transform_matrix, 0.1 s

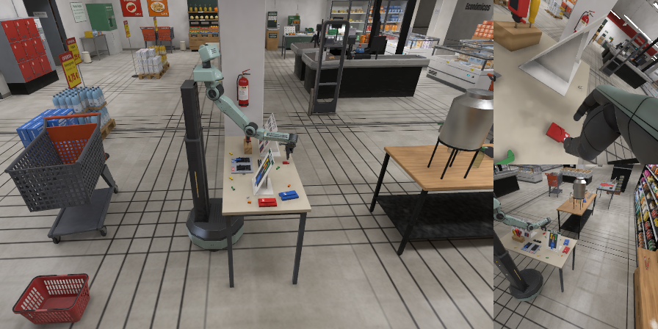R 676 -43 934, -1 0 -100, 7 100 0, 24, tips 19 26 148, 20 86 150, 8 52 90, -13 48 80. Base. Camera 322 -2141 2133, 0 85 -52, 100 0 0
matrix: -0.997 0.074 -0.006 0.676 0.074 0.997 -0.002 -0.043 0.006 -0.002 -1.000 0.934; gripper: 0.024; thumb: 0.019 0.026 0.148; index: 0.020 0.086 0.150; middle: 0.008 0.052 0.090; ring: -0.013 0.048 0.080
base: 0.000 0.000 0.000

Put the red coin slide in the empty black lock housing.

matrix: -0.998 0.063 0.003 0.677 0.063 0.998 -0.002 -0.042 -0.003 -0.002 -1.000 0.919
